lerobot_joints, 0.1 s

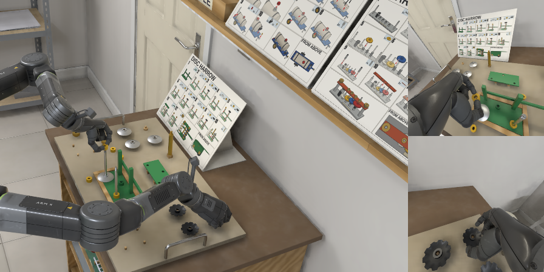R joints 98 39 -103 69 -124 51 -79, 726 -290 57, 30 30 -91, 71 -71 1, 35, tips 15 13 124, 15 81 125, 6 44 74, -10 40 66, -21 39 59. L joints 101 28 -88 122 52 -101 138, 484 51 150, 28 -32 -91, -77 -64 0, 6, tips 18 -32 106, 18 -61 108, 6 -45 63, -10 -43 56, -22 -42 51. Torso joints 214. Base. Camera 64 -1255 1157, 43 70 -56, 88 -46 9
{"right_j1.pos": 97.8, "right_j2.pos": 38.5, "right_j3.pos": -103.4, "right_j4.pos": 68.7, "right_j5.pos": -124.0, "right_j6.pos": 51.4, "right_j7.pos": -79.3, "right_grip.pos": 36, "right_thumb_x.pos": 14.7, "right_thumb_y.pos": 12.6, "right_thumb_z.pos": 124.0, "right_index_x.pos": 15.2, "right_index_y.pos": 81.0, "right_index_z.pos": 125.0, "right_middle_x.pos": 6.4, "right_middle_y.pos": 43.7, "right_middle_z.pos": 74.1, "right_ring_x.pos": -9.7, "right_ring_y.pos": 40.3, "right_ring_z.pos": 65.8, "right_little_x.pos": -21.3, "right_little_y.pos": 38.6, "right_little_z.pos": 59.3, "left_j1.pos": 101.5, "left_j2.pos": 28.3, "left_j3.pos": -88.2, "left_j4.pos": 122.4, "left_j5.pos": 52.4, "left_j6.pos": -101.1, "left_j7.pos": 138.0, "left_grip.pos": 7, "left_thumb_x.pos": 18.1, "left_thumb_y.pos": -31.6, "left_thumb_z.pos": 106.1, "left_index_x.pos": 17.9, "left_index_y.pos": -61.2, "left_index_z.pos": 107.9, "left_middle_x.pos": 6.3, "left_middle_y.pos": -44.7, "left_middle_z.pos": 62.6, "left_ring_x.pos": -10.1, "left_ring_y.pos": -43.3, "left_ring_z.pos": 55.8, "left_little_x.pos": -21.9, "left_little_y.pos": -41.7, "left_little_z.pos": 50.6, "t1.pos": 213.5, "forward.pos": 0.0, "left.pos": 0.0, "turn_left.pos": 0.0}

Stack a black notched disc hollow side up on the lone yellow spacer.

{"right_j1.pos": 97.3, "right_j2.pos": 38.4, "right_j3.pos": -103.4, "right_j4.pos": 68.4, "right_j5.pos": -124.4, "right_j6.pos": 50.9, "right_j7.pos": -78.9, "right_grip.pos": 30, "right_thumb_x.pos": 14.7, "right_thumb_y.pos": 17.6, "right_thumb_z.pos": 124.0, "right_index_x.pos": 15.2, "right_index_y.pos": 77.0, "right_index_z.pos": 125.0, "right_middle_x.pos": 6.4, "right_middle_y.pos": 43.1, "right_middle_z.pos": 73.6, "right_ring_x.pos": -9.7, "right_ring_y.pos": 40.2, "right_ring_z.pos": 65.3, "right_little_x.pos": -21.1, "right_little_y.pos": 38.7, "right_little_z.pos": 59.3, "left_j1.pos": 100.4, "left_j2.pos": 28.2, "left_j3.pos": -89.0, "left_j4.pos": 122.6, "left_j5.pos": 51.0, "left_j6.pos": -100.8, "left_j7.pos": 138.5, "left_grip.pos": 0, "left_thumb_x.pos": 18.4, "left_thumb_y.pos": -35.8, "left_thumb_z.pos": 103.7, "left_index_x.pos": 19.2, "left_index_y.pos": -53.9, "left_index_z.pos": 104.5, "left_middle_x.pos": 6.3, "left_middle_y.pos": -44.7, "left_middle_z.pos": 62.5, "left_ring_x.pos": -10.2, "left_ring_y.pos": -43.6, "left_ring_z.pos": 55.6, "left_little_x.pos": -21.5, "left_little_y.pos": -41.7, "left_little_z.pos": 50.6, "t1.pos": 213.5, "forward.pos": -0.1, "left.pos": 0.0, "turn_left.pos": 0.0}
